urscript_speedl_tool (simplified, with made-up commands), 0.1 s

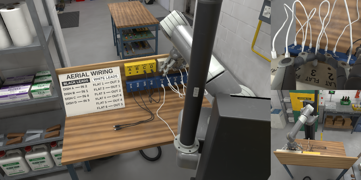R 267 723 1200, 12 99 2, -95 12 -29, 0, tips 0 -12 158, 30 124 157, 0 10 160, -30 126 156. Base. Camera 944, -3 59 80, 100 4 0

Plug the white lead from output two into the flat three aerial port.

speedl(in_tool([-0.026, -0.002, -0.007, -0.01, -0.04, -0.03]), a=5)
rq_move(255)
set_thumb([0.000, 0.000, 0.000])
set_index([0.000, 0.000, 0.000])
set_middle([0.000, 0.000, 0.000])
set_ring([0.000, 0.000, 0.000])
set_base([0.000, 0.000, 0.00])
